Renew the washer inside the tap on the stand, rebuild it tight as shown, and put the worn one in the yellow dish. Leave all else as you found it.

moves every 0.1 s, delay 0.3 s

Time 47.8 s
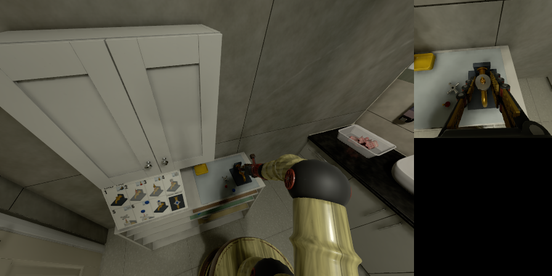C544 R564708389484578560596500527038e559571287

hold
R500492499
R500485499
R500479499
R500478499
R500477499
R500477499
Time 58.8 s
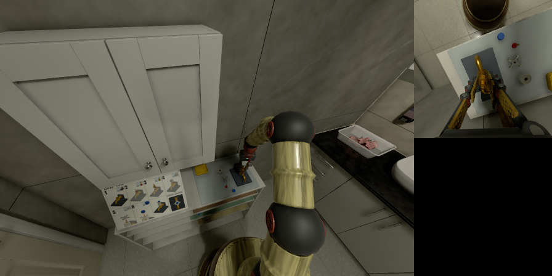C544 R564711389501600500400501491026e557562321

R502499498500446500500
R502499499500446500500
R502499499500446500500
R502499499500446500500
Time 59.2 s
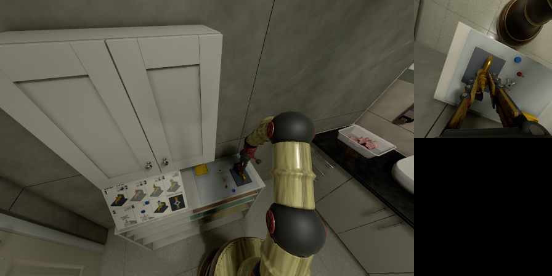C544 R564711389500600500437500422026e557562320

R502499499500446500500
R502499499500447500500
R502499499500447500500
R502499499500446500500
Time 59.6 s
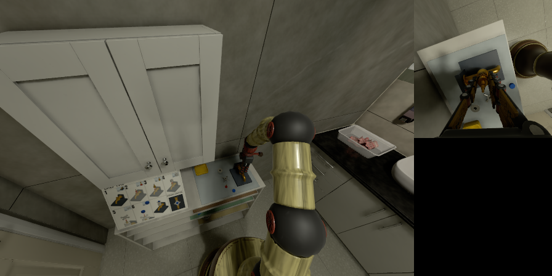C544 R564711389500600500513500401026e557563321

R502499499500450500511
R502499499500469500500
R502499499500488500500
hold
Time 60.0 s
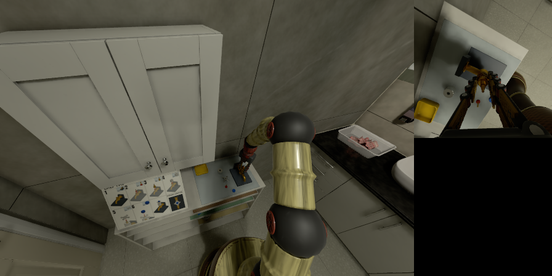C544 R564711389501600500580500440026e557563320

hold
hold
hold
hold
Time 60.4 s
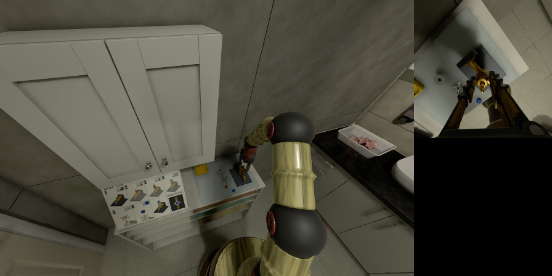C544 R565711389501600500594499465037e556563320

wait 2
R500498499500523500500
R500498499500545500500
R500498499500553500500
R500499499500554500500
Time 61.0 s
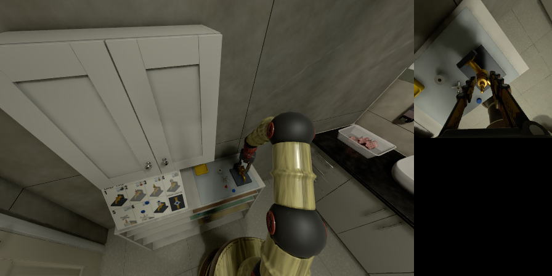C544 R565711389501600500592499461037e556563320

R500499499500554500500
R500499499500554500500
R501498499500554500500
R501498499500554499500
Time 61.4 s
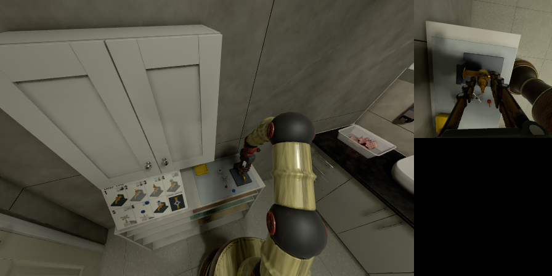C544 R564711389500600500537500407037e556563320

R500498499500553499500
R500499499500553500500
R500499499500554500500
R500498499500554500500
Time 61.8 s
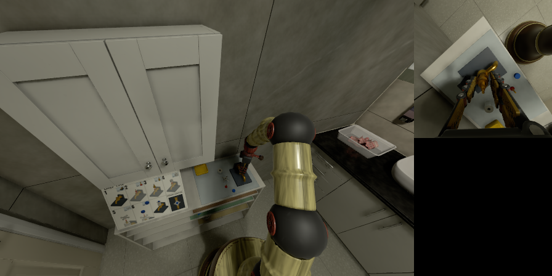C544 R565711389500600500468500405037e556563320

R500498499500554500500
R501498499500554500500
R501499499500554500500
R500499499500553500500
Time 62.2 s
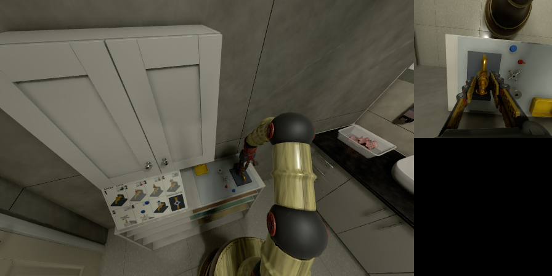C544 R564711389500600500410500457037e556563320

R500498499500553500500
R500498499500554500500
R500498499500554500500
R500498499500554500500
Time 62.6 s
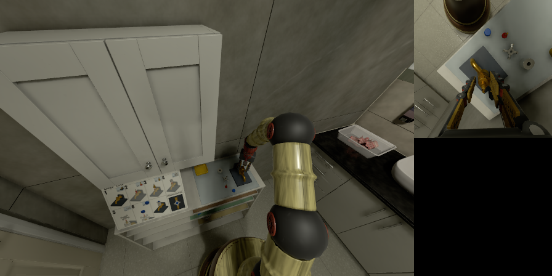C544 R564711389500600500411500545037e556563320

R501498499500554500500
R501498499500554500500
R500498499500553500500
R500498499500553500500
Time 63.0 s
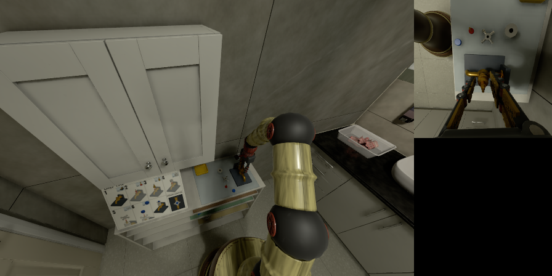C544 R564711389500600500471500596037e556563320

R500499499500554500500
R500499499500550499462
R500498499500531499500
R500498499500511500500
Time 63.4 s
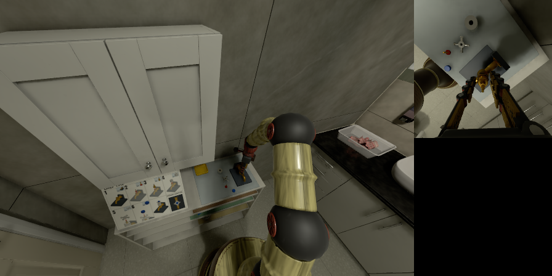C544 R565711389500600500548500588037e556563320

hold
hold
hold
hold
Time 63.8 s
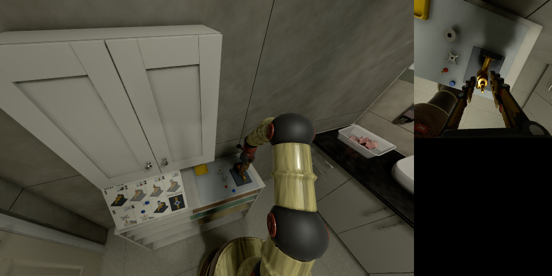C544 R565711389500600500577500563037e556563320

hold
hold
R501498499500478500500
R501498499501456500500
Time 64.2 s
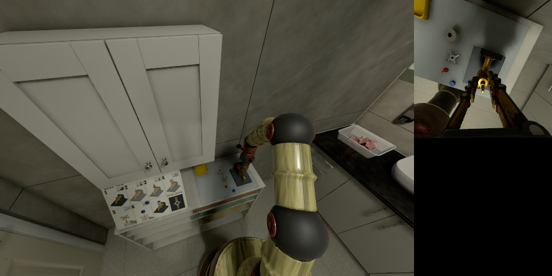C544 R564711389500600500577500563026e556563320

R501498499501447500500
R500498499500446500500
R500498499500446500500
R500498499500446501500
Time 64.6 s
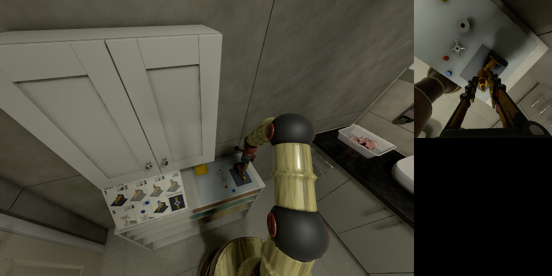C544 R565711389500600500545500589026e556563320

R500498499500446501500
R501498499500446501500
R501498498500446501500
R501498498500446500500
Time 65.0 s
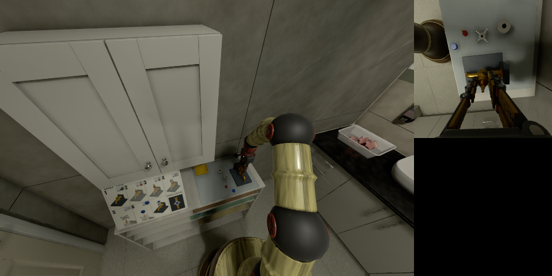C544 R564711389501600500466500594026e556563319

R501498498500446500500
R501498498500447501500
R501498498500447500500
R501498498500446500500
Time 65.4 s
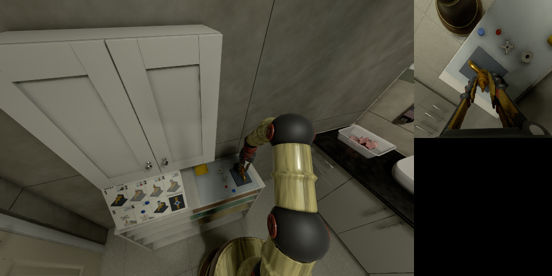C545 R565711389501600500409501541026e556563319

R501498498500446501500
R501498498500446501500
R502498498500446500500
R502498498500446500500
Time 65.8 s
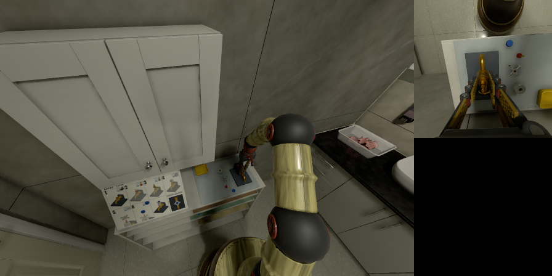C545 R564711389501600500407501463026e556563319

R502498498500446500500
R502498499500446500500
R502498499500446500500
R502498499500446500500
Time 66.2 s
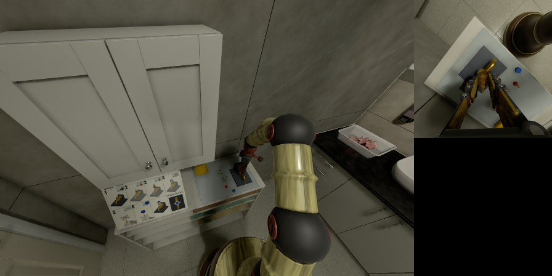C545 R564711389500600500463501407026e557563319

R502498499500446500500
R502498499500447500500
R502498499500447500500
R502498500500450500511
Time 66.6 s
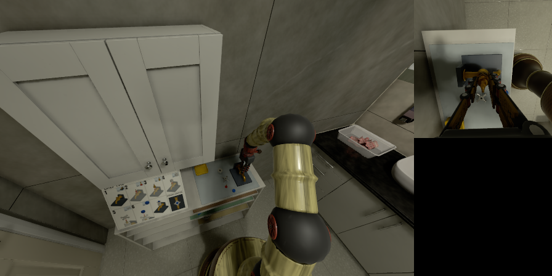C544 R564711389500600500541500409026e556563319

R502499500500468500500
hold
hold
hold
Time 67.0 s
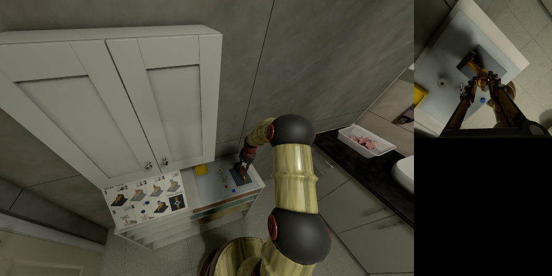C544 R564711389500600500592500461026e556564319

R501498499500500500500
hold
hold
hold
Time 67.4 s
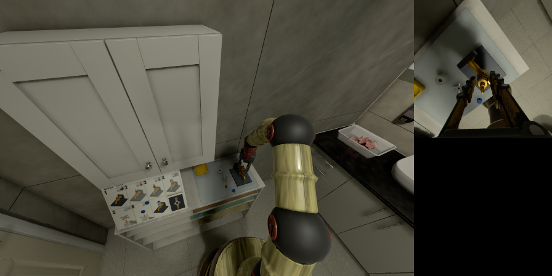C544 R565711389500600500593500464037e556564319

hold
R500499499500523500500
R500499499500545500500
R500498499500553500500
R500498499500553500500
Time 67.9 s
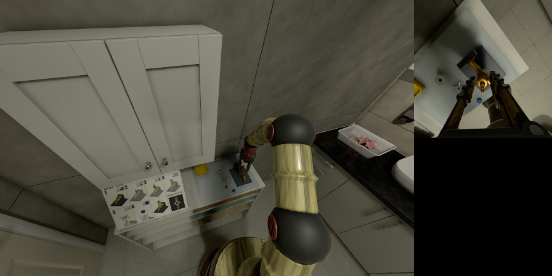C544 R565711389501600500594500465037e556564319

R500498499500554500500
R501498499500554500500
R501498499500554500500
R500499499500554500500
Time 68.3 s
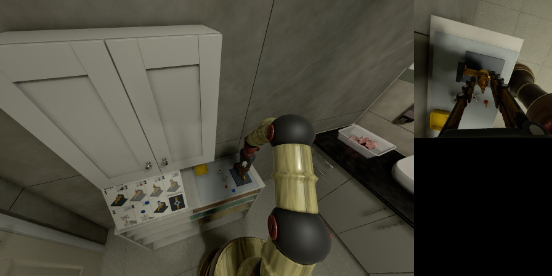C544 R564711389500600500547500412037e556564319

R500499499500554500500
R500498499500553500500
R501498499500553500500
R501498499499554500500
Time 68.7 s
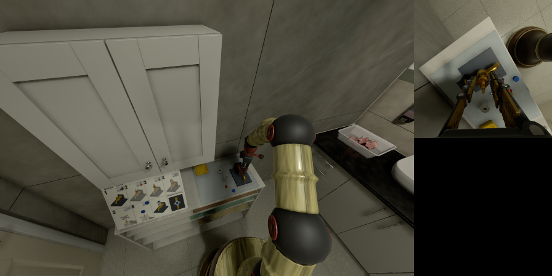C544 R564711389500600500468500405037e556564319

R500499499499554500500
R500499499500554499500
R500498498500554499500
R500498498500554500500
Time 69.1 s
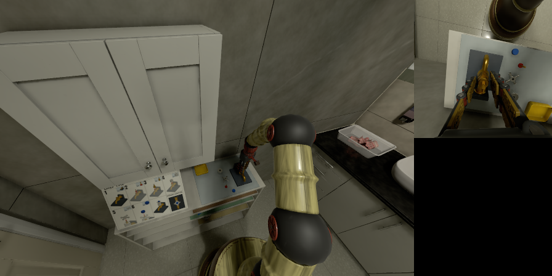C544 R565711389500600500414500448037e556564319

R500498499500553500500
R500499499500553500500
R500499499500554500500
R501499499500554500500
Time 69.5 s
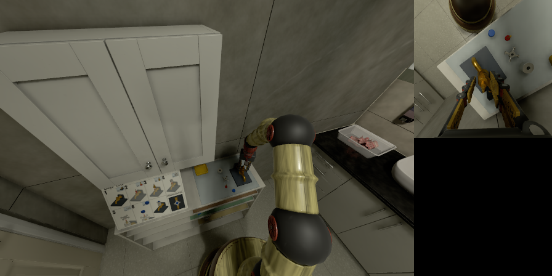C544 R565710389501600500404501526037e556564319

R501498499500554500500
R500498499500554500500
R500498499500554500500
R500498499500553500500
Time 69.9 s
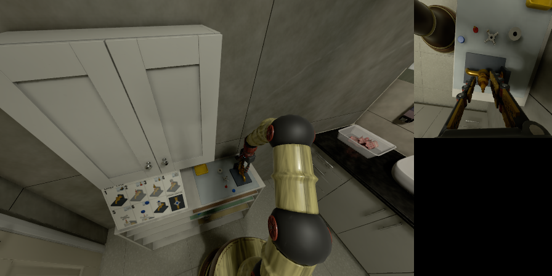C544 R565711389500600500461500592037e556564319

R500499499500553499500
R500499499500550499462
R500499499500532500500
Re500499506
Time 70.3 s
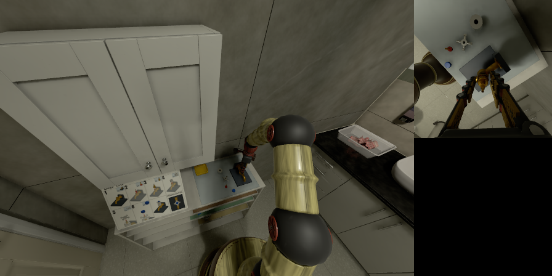C544 R565711389500600500539500592037e556564319

hold
hold
hold
hold
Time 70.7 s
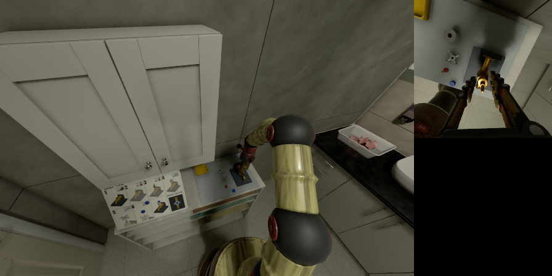C544 R564711389500600500578500563037e556564319

R501498499
hold
hold
R501498499501478500500
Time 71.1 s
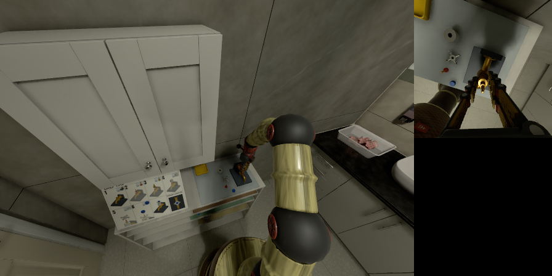C544 R564711389500600500577500563026e556564319

R501498499501456500500
R501498499501447500500
R501498499500446500500
R501498499500446500500
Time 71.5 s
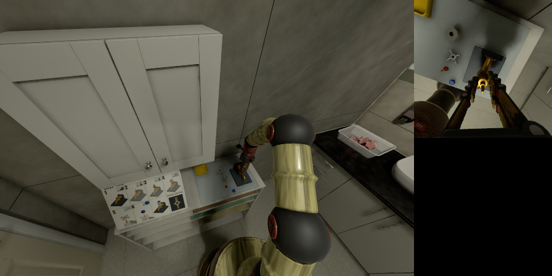C544 R565711389500600500569500572026e556564319

R501498499501446500500
R501498499500446500500
R501498499500446501500
R501498499500446501500
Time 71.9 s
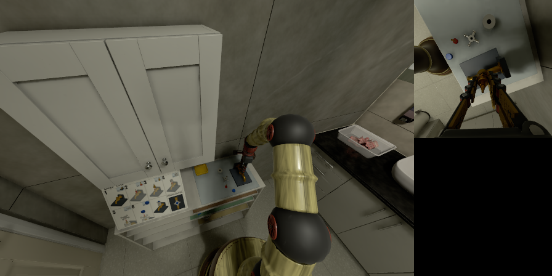C544 R565711389500600500496500600026e556564319

R501498499500446500500
R501498499500446500500
R501498499500446500500
R501498498500446501500
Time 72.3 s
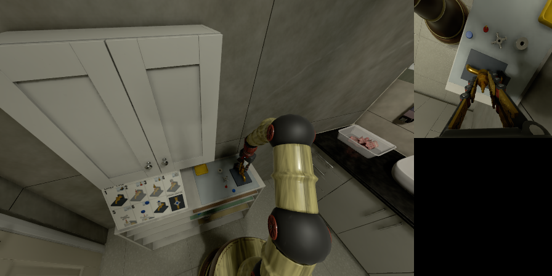C544 R565711389500600500425500566026e556564319

R501498498500447501500
R501498498500447501500
R501498499500446501500
R501498499500446501500
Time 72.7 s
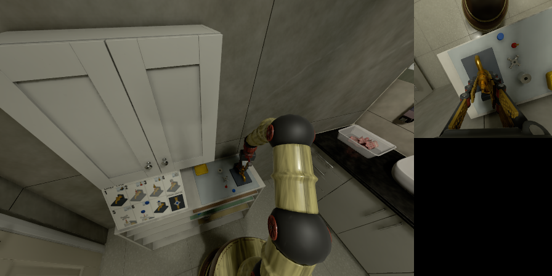C544 R565711389501600500400501492026e556564319

R501498499500446500500
R501498499500446500500
R502498499500446500500
R502498499500446500500
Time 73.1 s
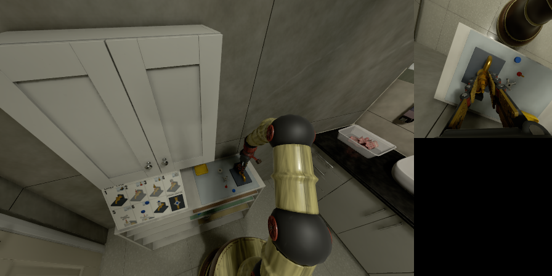C544 R564710389501600500437500423026e556564319

R502498499500446500500
R502498499500446500500
R501498499500446500500
R501498499500446500500
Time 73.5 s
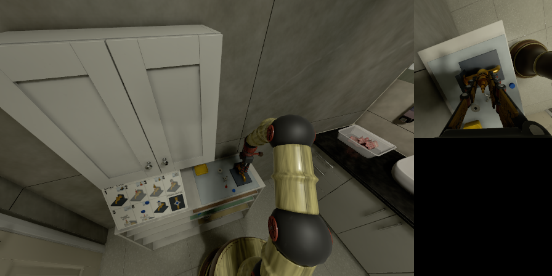C544 R565710389501600500512500401026e556564318

R501498499500450501511
R501498499500469500500
R501498499500489500500
hold
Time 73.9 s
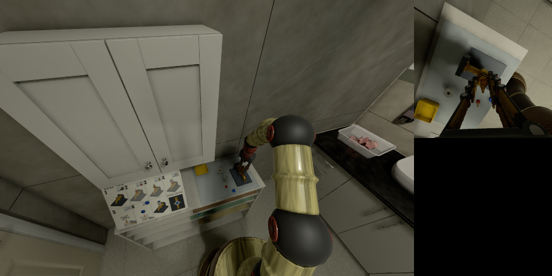C544 R564710389501600500580500440026e556564318

R501498499500500500500
hold
hold
hold
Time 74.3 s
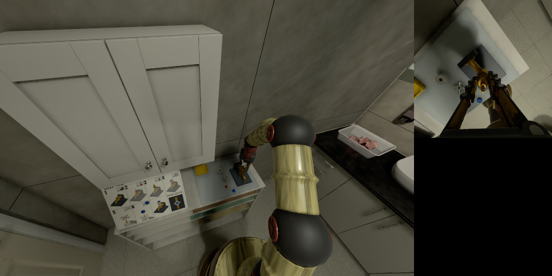C544 R564710389500600500593500464026e556564318

hold
hold
hold
hold
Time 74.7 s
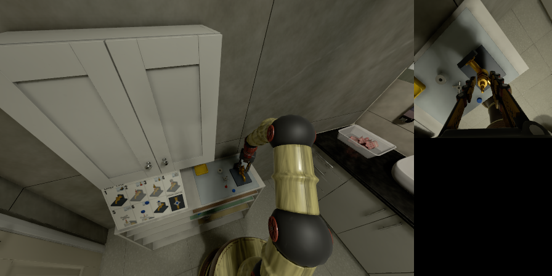C544 R564710389500600500593500464037e556564318

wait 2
R500498498500521500500
R500498498500542500500
R500498499500550500500
R501499499500551500500
R501499499500551500500
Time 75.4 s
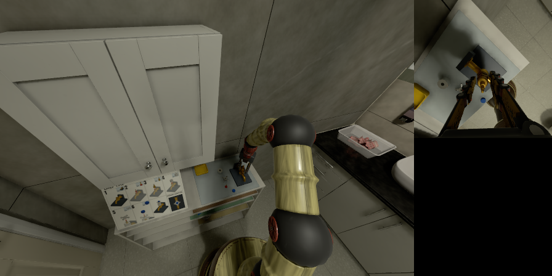C544 R564710389500600500584500446037e556564318

R500498499500551500500
R500498500500551500500
R500498499500551500500
R501498499500551500500
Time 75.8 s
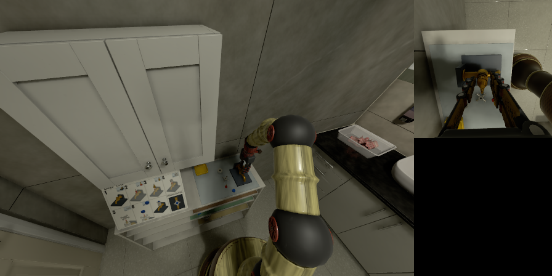C544 R564710389500600500523500403037e556564318

R501498499500550500500
R500499499499550500500
R500499499499551500500
R500498499500551500500
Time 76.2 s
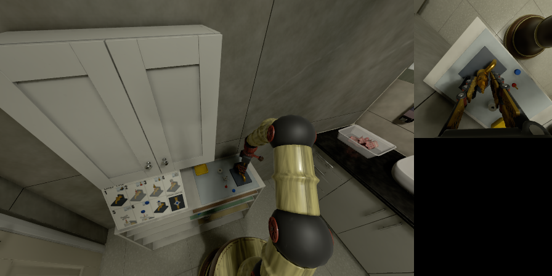C544 R564710389500600501458501409037e556564318

R500498499500551499500
R501498499500551500500
R500498499500551500500
R500498499500551500500
